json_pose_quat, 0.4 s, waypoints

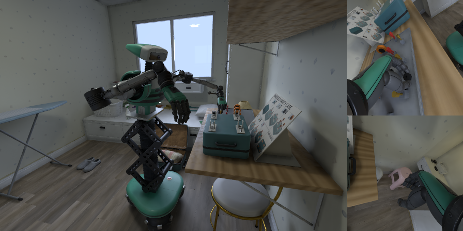R 423 -490 1116, 1 1 -100, 82 -57 0, 42, tips 15 18 125, 21 75 125, 4 76 125, -12 76 122, -28 78 109. L 504 403 885, 0 -2 -100, -30 95 -1, 18, tips 15 -28 124, 24 -61 126, 6 -60 125, -10 -41 62, -21 -39 57. Base. Camera 632 -1106 1336, -34 89 -30, 94 35 -4
{"right": {"position": [0.423, -0.490, 1.116], "rotation": [0.002, -0.886, -0.464, -0.005], "gripper": 0.042, "thumb": [0.015, 0.018, 0.125], "index": [0.021, 0.075, 0.125], "middle": [0.004, 0.076, 0.125], "ring": [-0.012, 0.076, 0.122], "little": [-0.028, 0.078, 0.109]}, "left": {"position": [0.504, 0.403, 0.885], "rotation": [0.003, 0.153, -0.988, 0.007], "gripper": 0.018, "thumb": [0.015, -0.028, 0.124], "index": [0.024, -0.061, 0.126], "middle": [0.006, -0.060, 0.125], "ring": [-0.010, -0.041, 0.062], "little": [-0.021, -0.039, 0.057]}, "base": [0.000, 0.000, 0.000]}

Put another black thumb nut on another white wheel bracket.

{"right": {"thumb": [0.015, 0.019, 0.124]}, "left": {"position": [0.504, 0.403, 0.889], "gripper": 0.003, "thumb": [0.016, -0.038, 0.122], "index": [0.023, -0.056, 0.124], "middle": [0.006, -0.057, 0.123], "ring": [-0.010, -0.041, 0.057], "little": [-0.021, -0.040, 0.053]}}
